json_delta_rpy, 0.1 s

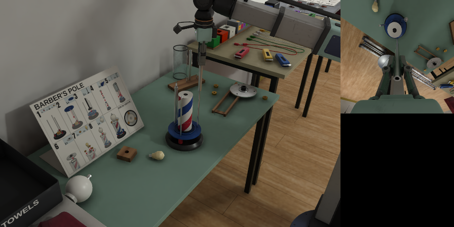R 250 -654 368, -1 0 -100, -78 -63 1, 13. Base. Camera 1225 -81 893, -67 -49 -56, -59 80 0

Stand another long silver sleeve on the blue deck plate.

{"arm": {"position": {"x": 0.1, "y": -0.1, "z": -5.2}, "grip": 0.07}}
